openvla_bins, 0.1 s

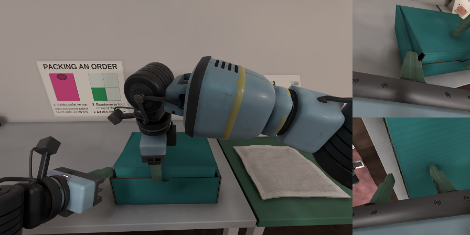R -46 116 396, -1 81 59, -3 -59 81, 70. L -171 136 391, 30 3 95, 95 10 -31, 0. Base. Head 0 24. Camera 393, 0 -91 -41

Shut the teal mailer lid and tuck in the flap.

128 130 128 125 128 127 163 126 125 127 128 128 128 1 128 128 128 128 128
